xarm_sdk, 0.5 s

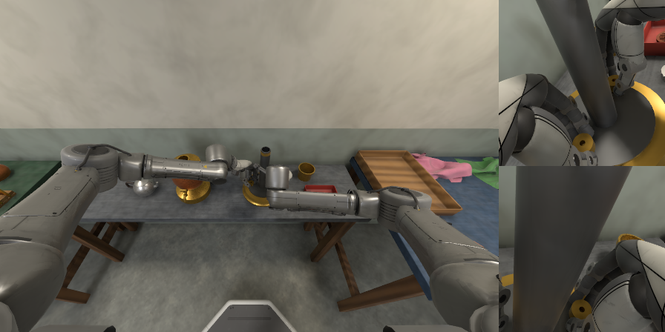R 637 -113 53, 18 20 -96, 73 -68 0, 16, tips 16 36 133, 25 67 135, 7 70 136, -11 63 132. L 636 -5 53, -18 -19 -96, -72 69 0, 16, tips 16 -37 134, 25 -68 135, 6 -70 135, -11 -64 131. Base. Head 0 46. Camera 138 1 684, 69 0 -72, 0 -100 0
right.set_servo_cartesian([636.7, -113.2, 53.3, -180.0, -15.4, 47.1])
right.set_gripper_position(131)
right.move_thumb(16.3, 36.3, 132.9)
right.move_index(25.3, 66.7, 135.2)
right.move_middle(7.1, 70.2, 135.6)
right.move_ring(-11.4, 63.2, 131.7)
left.set_servo_cartesian([636.2, -5.3, 53.3, -179.9, -15.5, -134.0])
left.set_gripper_position(133)
left.move_thumb(16.3, -36.7, 133.9)
left.move_index(25.0, -68.2, 135.3)
left.move_middle(6.1, -69.9, 134.8)
left.move_ring(-11.4, -64.4, 130.9)
base.move(0.0, 0.0, 0.0)
head.move(0.0, 45.8)

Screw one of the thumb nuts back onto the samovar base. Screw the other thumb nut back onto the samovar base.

right.set_servo_cartesian([634.2, -114.5, 53.3, -180.3, -15.1, 40.6])
right.set_gripper_position(11)
right.move_thumb(15.3, 43.2, 131.1)
right.move_index(24.3, 61.6, 133.2)
right.move_middle(6.7, 64.0, 133.4)
right.move_ring(-11.3, 63.3, 131.8)
left.set_servo_cartesian([638.8, -4.8, 54.7, -180.0, -15.6, -140.0])
left.set_gripper_position(11)
left.move_thumb(16.2, -47.5, 131.1)
left.move_index(24.2, -63.1, 134.3)
left.move_middle(6.1, -66.5, 134.2)
base.move(-0.1, 0.1, 0.0)
